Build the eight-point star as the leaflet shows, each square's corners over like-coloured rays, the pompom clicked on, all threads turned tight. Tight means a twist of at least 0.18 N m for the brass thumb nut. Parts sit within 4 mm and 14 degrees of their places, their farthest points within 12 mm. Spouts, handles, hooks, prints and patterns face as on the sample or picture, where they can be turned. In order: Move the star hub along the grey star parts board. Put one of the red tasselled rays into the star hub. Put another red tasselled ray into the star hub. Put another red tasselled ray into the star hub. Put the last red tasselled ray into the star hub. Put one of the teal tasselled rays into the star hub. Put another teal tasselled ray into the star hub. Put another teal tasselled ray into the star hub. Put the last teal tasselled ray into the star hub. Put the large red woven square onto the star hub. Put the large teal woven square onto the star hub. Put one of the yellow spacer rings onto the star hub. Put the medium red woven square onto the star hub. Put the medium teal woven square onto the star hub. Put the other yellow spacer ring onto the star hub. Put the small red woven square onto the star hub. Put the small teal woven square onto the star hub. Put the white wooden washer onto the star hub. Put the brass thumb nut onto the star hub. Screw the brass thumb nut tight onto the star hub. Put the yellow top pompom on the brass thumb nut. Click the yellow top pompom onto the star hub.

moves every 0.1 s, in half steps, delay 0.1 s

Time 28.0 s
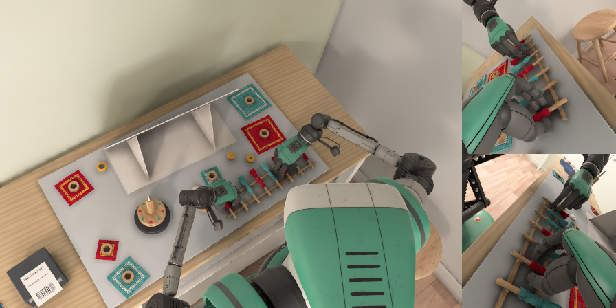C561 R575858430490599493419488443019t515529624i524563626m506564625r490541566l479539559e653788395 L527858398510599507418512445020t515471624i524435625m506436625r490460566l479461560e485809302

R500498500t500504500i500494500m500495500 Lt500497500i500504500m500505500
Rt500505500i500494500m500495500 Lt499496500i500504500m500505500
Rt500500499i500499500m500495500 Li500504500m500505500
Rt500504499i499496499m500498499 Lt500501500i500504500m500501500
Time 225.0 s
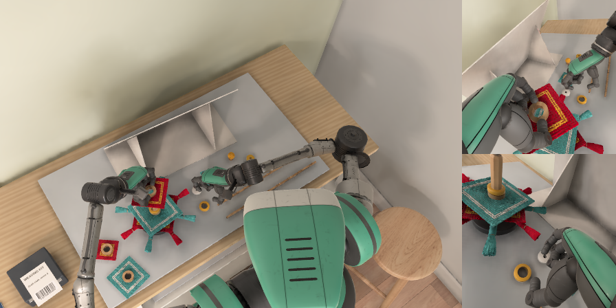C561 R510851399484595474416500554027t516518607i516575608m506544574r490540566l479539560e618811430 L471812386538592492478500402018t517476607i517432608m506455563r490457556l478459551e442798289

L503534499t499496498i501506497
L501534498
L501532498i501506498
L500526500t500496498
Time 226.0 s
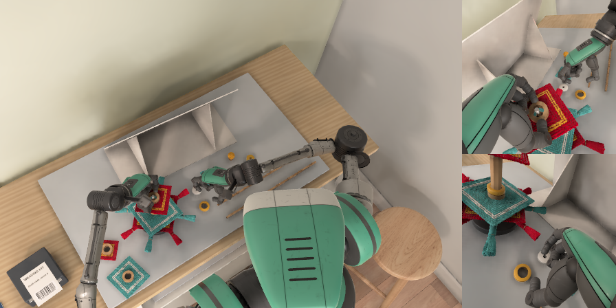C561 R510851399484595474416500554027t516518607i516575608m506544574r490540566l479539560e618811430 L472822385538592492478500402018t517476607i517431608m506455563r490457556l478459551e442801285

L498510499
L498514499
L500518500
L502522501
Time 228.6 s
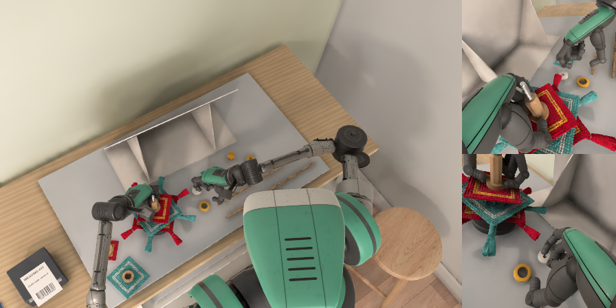C561 R509851399484595474416500554027t516518607i516575608m506544574r490540566l479539560e618811430 L471839385538592492478500402018t517476607i517432608m506455563r490457556l478459551e446820286

Lt501490497i502512495e528566532
Le526554529
hold
Lt501490496
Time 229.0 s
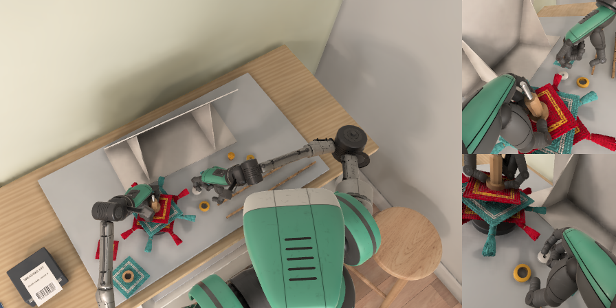C561 R509851400484595474416500554027t516518607i516575608m506544574r490540566l479539560e618811430 L471839385538592492479500402017t517476607i517432608m506455563r490457556l478459551e451833291

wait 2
L504498501t500494498i501508497
L504496501t500498500i500502500
Lt500501500i500499500
L502494501t500502500i500498500
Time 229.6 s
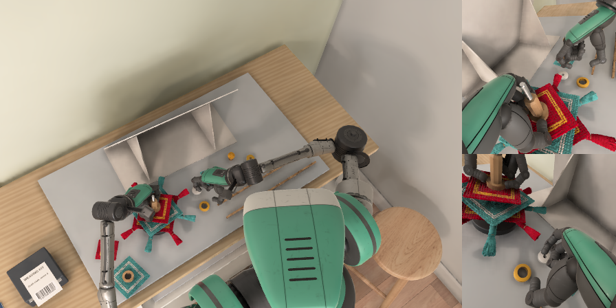C561 R509851399484595474416500554027t516518607i516575608m506544574r490540566l479539560e618811430 L471839385538592492479500402018t517476607i517432608m506455563r490457556l478459551e452834292

L497484501t500503500i500498500
L489470503t500503500i500498500
L474448502t499505500i499494500m500501504r500502502l500501502
L463436499i499495499m500500506r500502506l500502505
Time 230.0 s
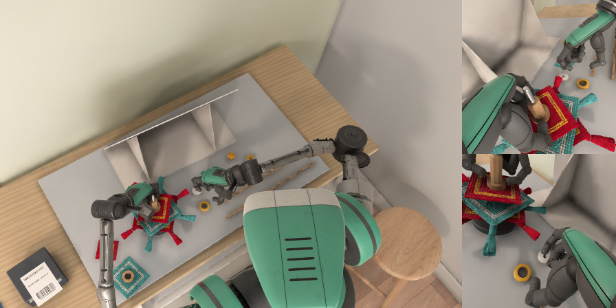C561 R510851399484595474416500554027t516518607i516575608m506544574r490540566l479539560e618811430 L471837386538592492478500402021t517478607i517429608m506455563r490457556l478459551e451833293

L450452484500498500500m500500506r500500505l500501504
L440482464500496500500m500500506r500501503
L430514436499492502500m500501505r500500502l501501503
L428534415499490502500m500501504r500500502
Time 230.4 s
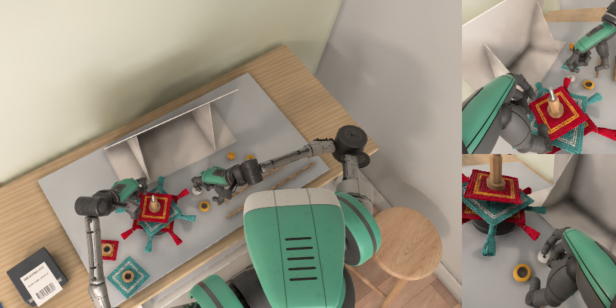C561 R510851400483595474416500554027t516518607i516575608m506544574r490540566l479539560e618811430 L461827383538592492480500402028t516483607i516424607m506456570r490459561l478460555e449828294

L446542399499490502500t500499500r500500502l501501503e524498390
L467542391499490502500m500500501r500500502e543524402
L483542386499490502500r500500502e561546412
L491544382499490502500r500500502l500500501e574556425
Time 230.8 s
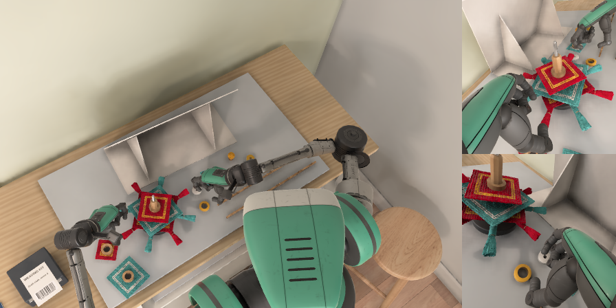C561 R509851399483595474416500554027t516518607i516575608m506544574r490540566l479539560e618811430 L449835364537593496487501401027t516482607i516424607m506457574r490459564l479461559e454829273

L496546394497492501500e573546433
L502548413497494501500e569538446
L507546444497496501500
L511538472
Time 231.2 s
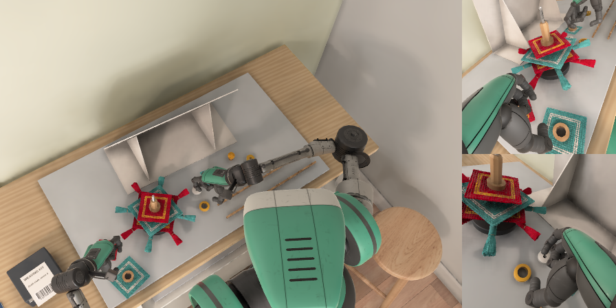C561 R510851399483595474416500554027t516518607i516575608m506544574r490540566l479539560e618811430 L448844343536593499494501400027t516482607i516424607m506457574r490459566l479461559e468839259

L509524492
hold
hold
hold
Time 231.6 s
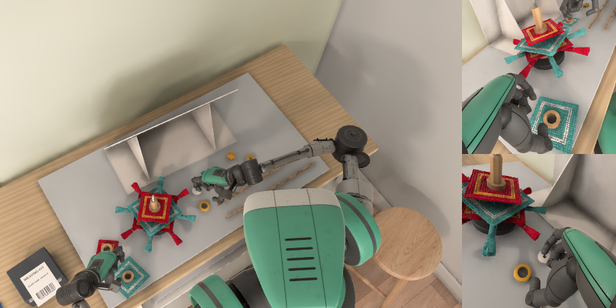C561 R510851399484595474416500554027t516518607i516575608m506544574r490540566l479539560e618811430 L449850339536593498495500400027t516482607i516424607m506457574r490459566l479461559e473842257

L506510500
L511522499
L518538497
L520544498
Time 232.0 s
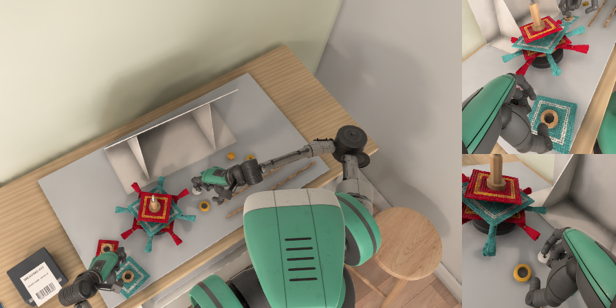C561 R510851399484595474416500554027t516518607i516575608m506544574r490540566l479539560e618811430 L451853339536593498495500400027t516482607i516424607m506457574r490459566l479461559e475843256

L515540498
L507530498t501497499i500503500
L503522499t501495499i500505500
L501518498t501496500
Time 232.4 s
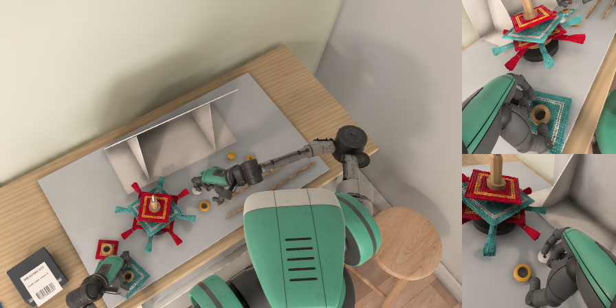C561 R510851399484595474416500554027t516518607i516575608m506544574r490540566l479539560e618811430 L453860339536593498495500400024t516480606i516426607m506457574r490459566l479461559e480846255

L500510500i501505500
L500504500t500503500i501505500
Li500505500
Lt500499499i500501499
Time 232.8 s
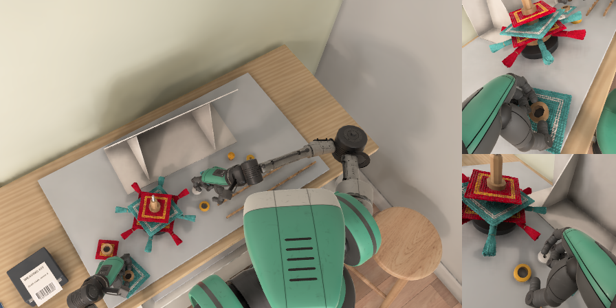C561 R510851399484595474416500554027t516518607i516575608m506544574r490540566l479539560e618811430 L453862339536593498495500400020t517479606i517432608m506457574r490459566l479461559e481846255

Lt500493499i500504498m500500498r500500498l500499498
Lt500489498i501507497m500500497r500500497l501500497
Lt501490498i502509497m500500497l501500497
Lt501489497i502511496m500500497r500500497l501499497
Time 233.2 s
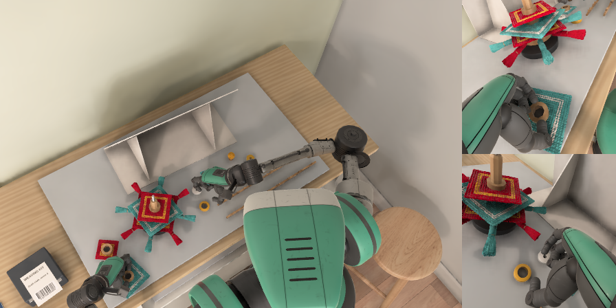C561 R510851399484595474416500554027t516518607i516575608m506544574r490540566l479539560e618811430 L453862339536593498495500400018t517477606i517432607m506457572r490459563l479461557e481846255

Lm500500497r500500497l501500497
Li502512495m500500497l500500498
L500498500m500500497r500500497l500500498
L500484500
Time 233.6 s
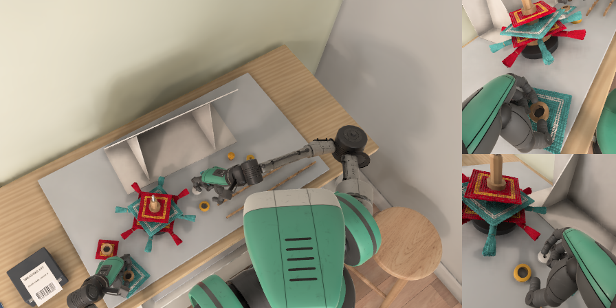C561 R510851399484595474416500554027t516518607i516575608m506544574r490540566l479539560e618811430 L453862339536593498495500400017t517476607i518432608m506457568r491459560l479461554e481846255

L499464502m500500497r499499497l500499498
L493434510
L485408521
L475390538t500489496m500499498r500499499l500499499
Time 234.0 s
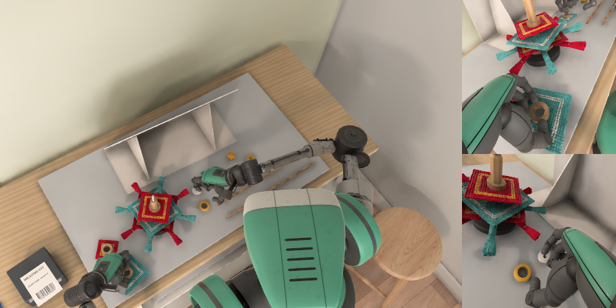C561 R510851399484595474416500554027t516518607i516575608m506544574r490540566l479539560e618811430 L453855339536593498494500400017t517476607i518432608m506456565r490459557l479460552e477845256

L475386553500502500500
L501388565500508500500
L529396568502512501500
L542416559502512501500e442412524
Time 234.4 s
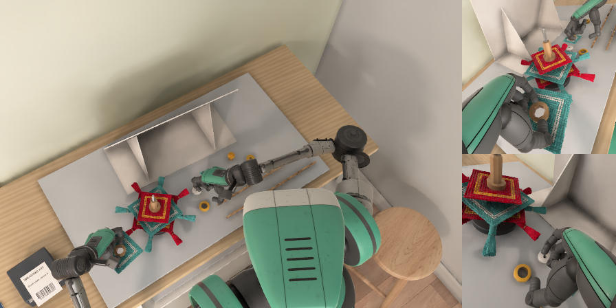C561 R509851399484595474416500554027t516518607i516575608m506544574r490540566l479539560e618811430 L450830351536593496491499400017t517476607i518432608m506456563r490458556l478459551e460831263

L541436549502510501500
L539450542501508498500e469422511
L537454543503506499500e475446526
L536460551503506499500e475492559
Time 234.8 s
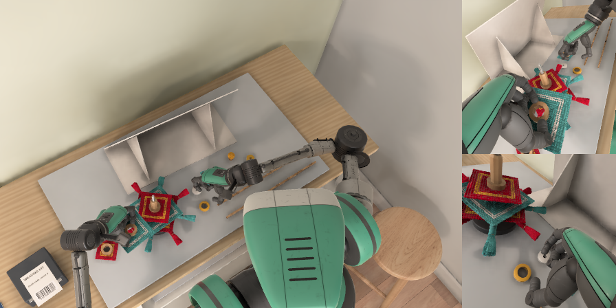C561 R510851399484595474416500554027t516518607i516575608m506544574r490540566l479539560e618811430 L459817360535594493484499401017t517476607i518432608m506456563r490458556l478459551e450813267

L539466563503506499500
L541476578
L540484586
L534496580500502500500
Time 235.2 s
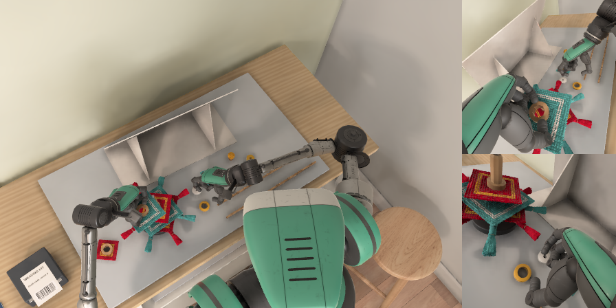C561 R509851399484595474416500554027t516518607i516575608m506544574r490540566l479539560e618811430 L466811374535593493481499402017t517476607i518432608m506456563r490458556l478459551e445815283

L526506563
L517520541502500501500
L509530519
L503534505
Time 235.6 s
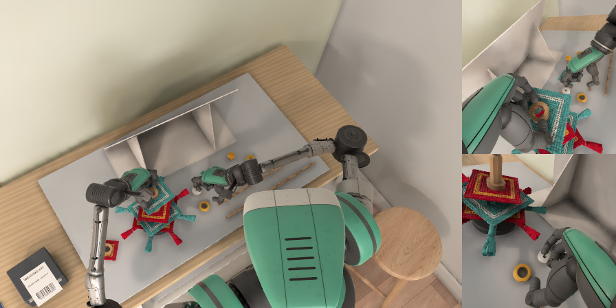C561 R510851400484595474416500554027t516518607i516575608m506544574r490540566l479539560e618811430 L471814385535593492480499402017t517476607i518432608m506456563r490458556l478459551e445818298

L500536500
L500534500
L500530500
L501518498
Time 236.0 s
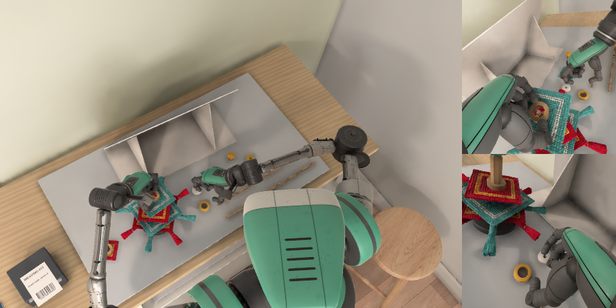C561 R510851399484595474416500554027t516518607i516575608m506544574r490540566l479539560e618811430 L471821386535593493480500402017t517476607i518432608m506456563r490458556l478459551e446820295

L501508498
hold
hold
R498510493 L498506499500502500500
R496522486 L498512499
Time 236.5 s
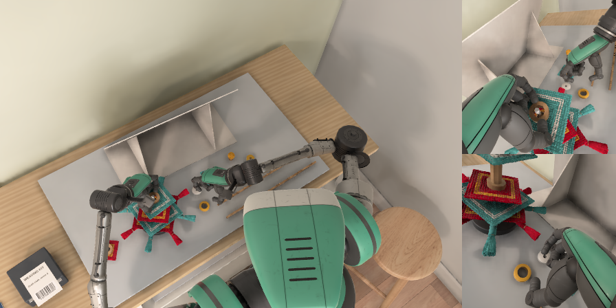C561 R510851399484595474416500554027t516518607i516575608m506544574r490540566l479539560e618811430 L471822386535593493480500402017t517476607i518432608m506456563r490458556l478459551e446821294

R494538479 L498516499500502500500
R495546477 L501518498
R495540482499500502500 L501530498
R497530489t501503500i501497500 L500540500
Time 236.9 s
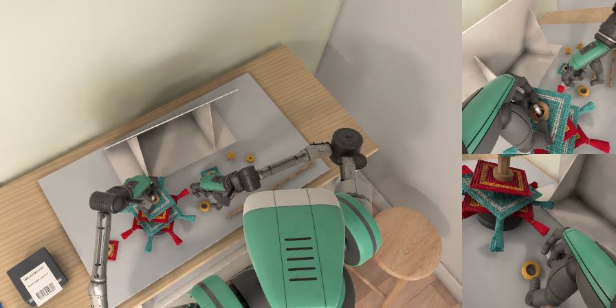C561 R509856397484595474416500554027t516518607i516575608m506544574r490540566l479539560e616815429 L471825386535593492479500402017t517476607i518432608m506456563r490458556l478459551e446822293

R499522496t501505500i501495500 L500546500
R501520498i501495500 L500542500
Ri500495500 L501532498
Ri500495500 L500520500
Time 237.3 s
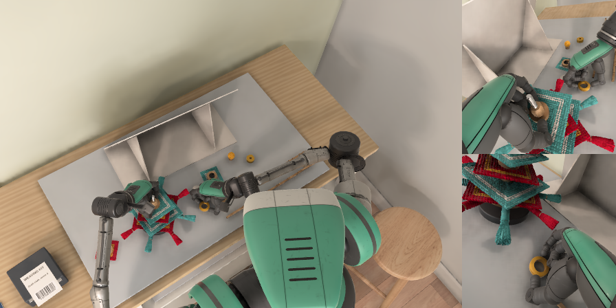C561 R508863395483595474416500554020t517522607i517571608m506544574r490540566l479539560e616818429 L471834386535593492479500402017t517476607i518432608m506456563r490458556l478459551e447825290

Ri500495500 L500510500
Ri500499499 Li501511496r500499499l500499500
Rt500504498i501496498m500500499r500500499l500500499
Rt500508497i501493496m500500497r500500497l500500497
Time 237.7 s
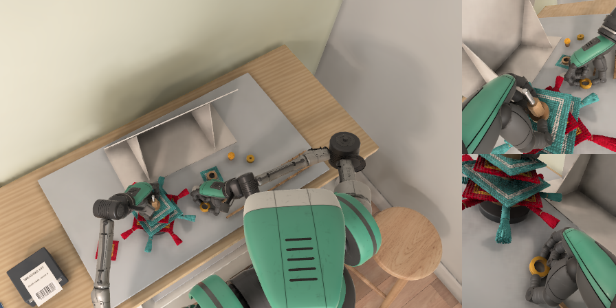C561 R508863394483595474416500554018t517522607i517567608m506544574r490540566l479539560e616818428 L471836386535593493479500402017t517476607i518432608m506456563r490458556l478459551e448825289

Rt501510496i502490495l501500497
R500500500i502490496m500500497r500500497
Rt501511497i502488496m500500497r500500497l501501498
Rm500500497l500500498
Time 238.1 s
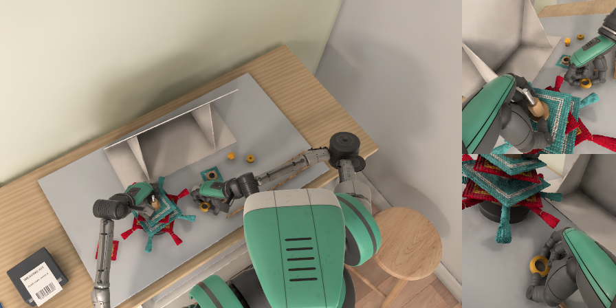C561 R508863394483595474416500554016t517525606i518567607m506544571r491540563l479539557e616818428 L471837386535593493479500402017t517476607i517432608m506456563r490457556l478458551e448825289

Rm500500497r500500497l500500498
Rm500500497l500500498
Rm500500497r500500497l500501498
hold
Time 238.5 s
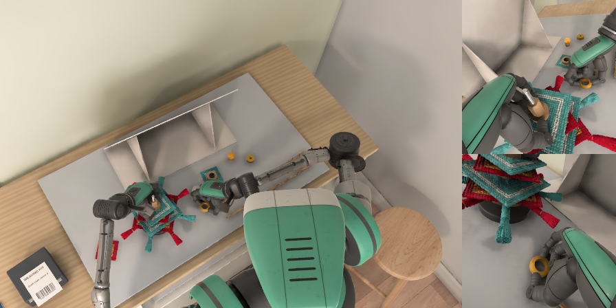C561 R508863394483595474416500554015t517525607i517567608m506544567r491540559l479540554e616818428 L471837386535594493479500402017t517476607i517432608m506456563r490457556l478458551e448825289

Rm500500497r499501498l500501498
hold
hold
Rm500501499r500502499l500501499
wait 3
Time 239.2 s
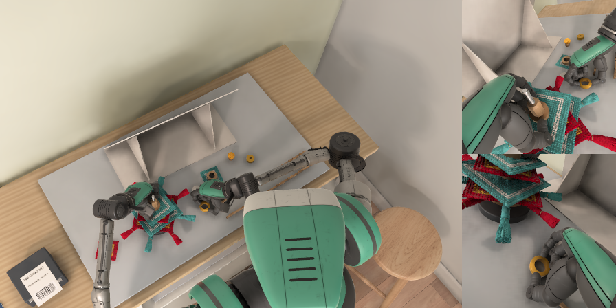C561 R508863394483595474416500554016t517525607i517567608m506545563r490542556l478542551e616818428 L471837386535594493479500402017t517476607i517432608m506456563r490457556l478458551e448825289

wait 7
Le505512506
Re497492501 Le512530514
Le519542521
Le519538521
hold
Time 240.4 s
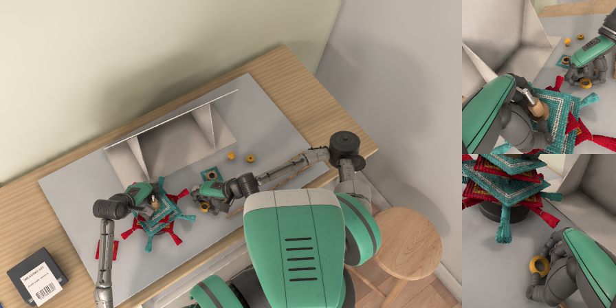C561 R508863394483595474416500554016t517525607i517567608m506545563r490542556l478542551e616817429 L471837386535594493479500402017t517476607i517432608m506456563r490457556l478458551e450830291

hold
R499484502 L501500498t500491496i502510496
R497464501 L503498499t500496499i501505499
R494432500 Lt500501500i499500500
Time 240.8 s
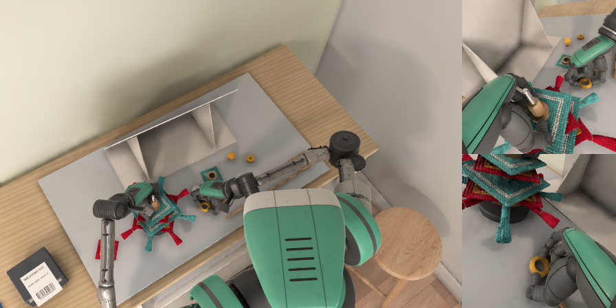C561 R508863394483595474416500554016t517525607i517567608m506545563r490542556l478542551e616817429 L471837386535594493479500402017t517476607i517432608m506456563r490457556l478458551e451833293

R490404497500502500500 L500496500i500499500
R481380494500506500500e462448513 L496488501t500502500i500498500
R472374489500508500500e444442512 L489474503t500503500i500498500
R452376485500510500500e422442509 L480452504t499505500i499495500m500500501r500500501
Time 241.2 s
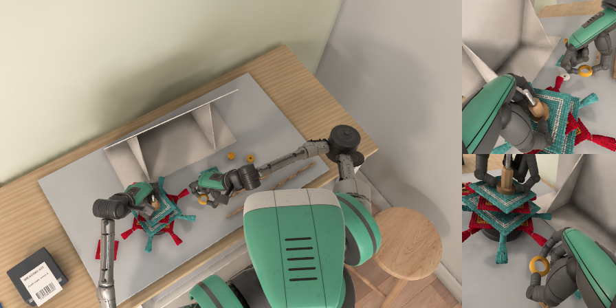C561 R506845394482595474417499556016t517525607i517567608m506545563r490542556l478542551e612810431 L471836386535593492479500402020t517477607i517430608m506456563r490457556l478458551e451832293

R435388482500510500500e403446501 L470438501i499494499m500501505r500501502l500500503
R414404475498510499500e386446489 L461450492499498502500m500502507r500502506l501502505
R398422470500510500500 L451476476499496504500m500501507r500501504l501503506
R394442469500508500500 L438512457501492504500m500500506r500503504
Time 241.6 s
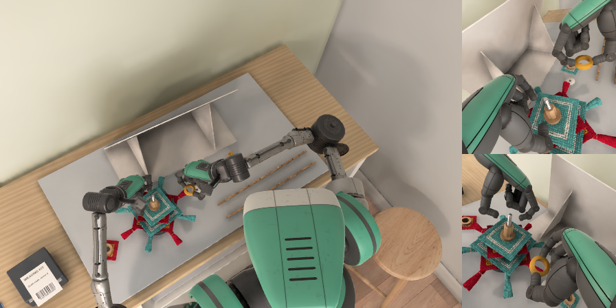C561 R496824392481595476421500561016t517525607i517567608m506545563r490542556l478542551e593798431 L466826386535594493479500402026t516482607i516425608m506456566r490458557l478458553e449828297

R402460471 L426536441501490504500m500499504r500502503l500500502
R423484478 L418552432500490506500r500501503l500500502
R446506485502502501500 L415554429500490508500
R470524495 L415554431500488508500r500500502
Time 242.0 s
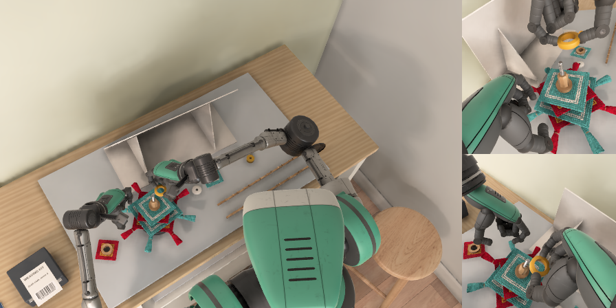C561 R474813385481595476423501564016t517525607i517567608m506545563r490542556l478542551e573792424 L451831375532595495485500401027t516482607i516424607m506456574r490461564l478460558e449827284

R485532500 L420554433500488508500r500499501
R496536501e502512501 L438554445500492506500r500499501
R500536500499500502500e507512504 L460554460500494506500r500499501e522516469
R502532501 L482546478
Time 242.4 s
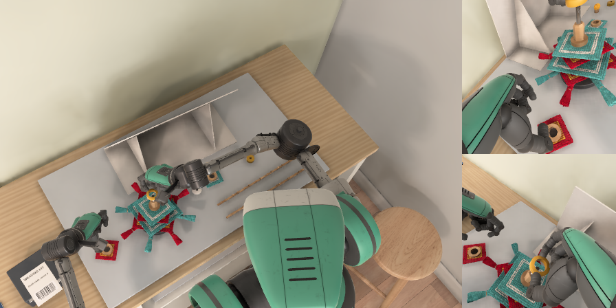C561 R470819384481595477424501565016t517525607i517567608m506545563r490542556l478542551e569794423 L434842362527596498493500400027t516482607i516424607m506456574r490460565l478461559e453825270

R502528501 L499536491
R500516500 L503516499
L503506499
hold
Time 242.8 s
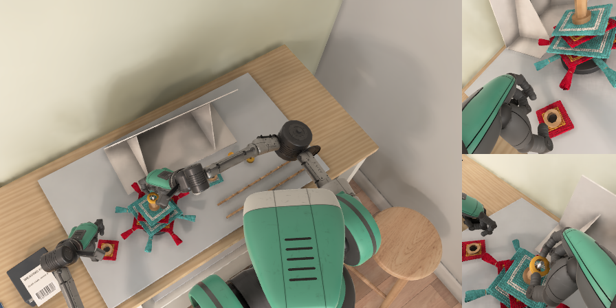C561 R470824384480595476424500565016t517525607i517567608m506545563r490542556l478542551e570797423 L432850360526597498495500400027t516482607i516424607m506456574r490460566l478461559e456828268

hold
R503504499 L504510501
R503510499 L508522500
R502516501 L513538500
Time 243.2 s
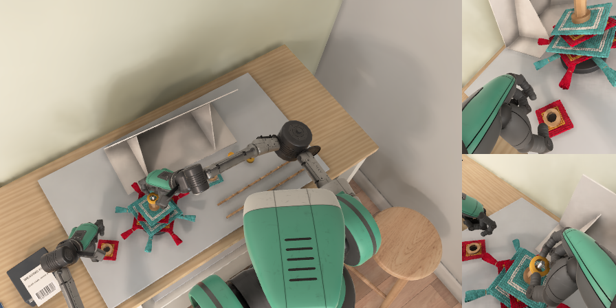C561 R470825384480595476424500565016t517525607i517567608m506545563r490542556l478542551e570797423 L432850360526597498495500400027t516482607i516424607m506456574r490460566l478461559e456829267

R502518501 L515544498
R502522501 L513540500
R500528500 L506530500t500497500i500503500
R500532500 L502522501t501495500i501505500
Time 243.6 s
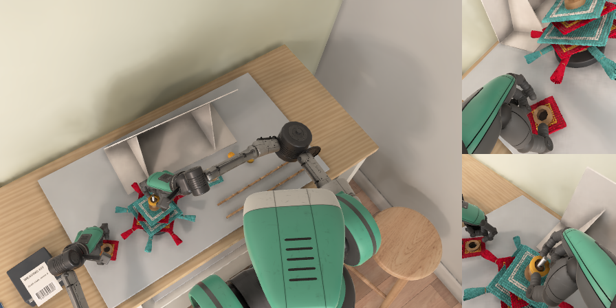C561 R470829384480595476424500565016t517525607i517567608m506545563r490542556l478542551e571799424 L435859359526597498495499400027t516482607i516424607m506456574r490460566l478461559e458832266

R500534500 L502518501
R500526500 L503510499i500505500
R502516501 Lt499503500i500505500
R502508501 L500500500i500502500
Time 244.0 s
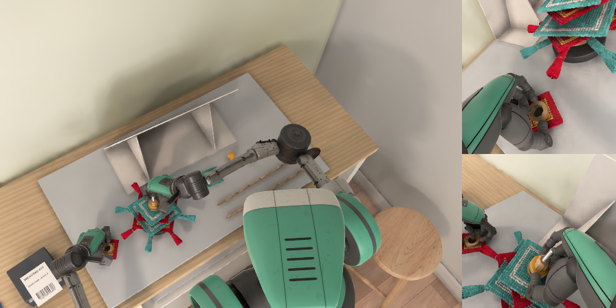C561 R470835384480595476424500565016t517525607i517567608m506545563r490542556l478542551e571802424 L435862360526597498495500400020t517478607i517429607m506456574r490460566l478461559e459833266

Lt499499499i500502499r500500499
Lt501493498i501505498m500500497r500500497l501500497
Lt501494499i501504499
Li501505499m500500497r500500497
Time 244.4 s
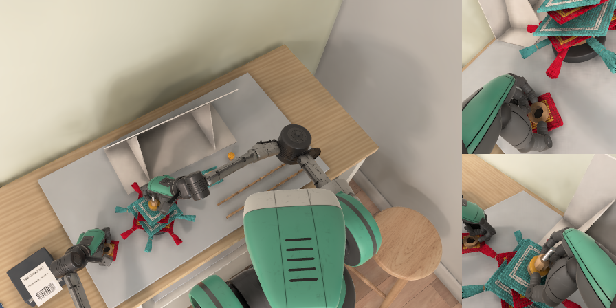C561 R470835384480595476424500565016t518525607i517567608m506545563r490542556l478542551e572802424 L435862359526597498495499400019t516478606i517432607m506456573r490460565l479461558e459833266

Lt500496499m500500497r500500497l501500498
Rt499510496 Lt500495499i501506498m500500497l500500498
Lm500500497r500500497l500500498
Rt499508497i502491496 L500498500i501507497m500500497r500500497l500500498
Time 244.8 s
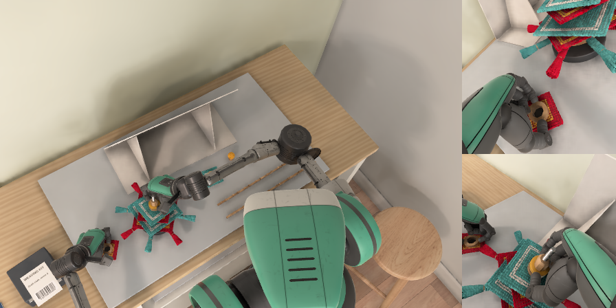C561 R470835384480595476424500565016t518525607i517567608m506545563r490542556l478542551e572802424 L435862359526597498495500400018t517477607i518432608m506456569r490460561l479461555e459833266

R500504500t500503499i501497499 L500486500t500495498m500500497l500499498
R500500500t500499500i499500500 L500470500m500500497r500499498l500499498
Rt500498500i499501500 L505440506i501508497m500500497
R501498503t500497500i500502500 L515416513501500498500t500494498m500499498r499499498l500499499
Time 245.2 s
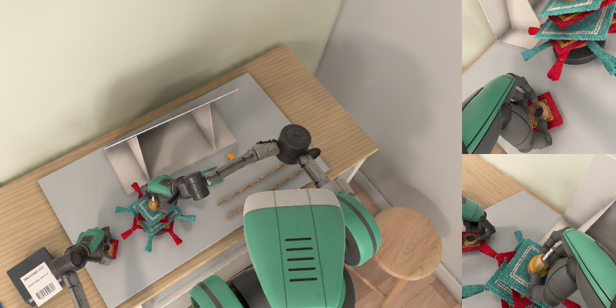C561 R470835384480595476424500565016t518525607i517568608m506545563r490542556l478542551e572802424 L435860359526597498495499400018t517476607i517432608m506456565r491460558l479460553e459832266

R503488503t500497500i500502500 L531398527r499499499l500499499
R508472507t499494501i499506500m500500502r500499501l500499501e507480504 L547394536501502498500
R513448512t498495500i499506500m500499506r500497503 L554392540500504500500r500498499
R521434521t499500500i500503500m500498507r500498506l501498505 L558392543502504501500i502509497
